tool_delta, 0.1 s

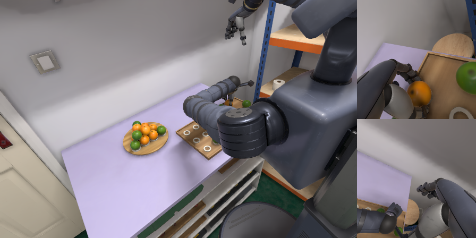R 219 253 844, 0 100 0, -38 0 92, 96, tips 15 -12 123, 21 106 124, 4 106 125, -13 107 122, -28 104 102. L 238 665 961, 0 100 0, 4 0 -100, 46, tips 15 -16 124, 24 -76 125, 6 -77 125, -10 -40 66, -21 -39 59. Base. Camera 706, -7 62 78, 99 11 0

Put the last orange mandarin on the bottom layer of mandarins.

R500500500 L499500497500500500483t501481497i499504500m500504499r500500497l500500497 B500500500
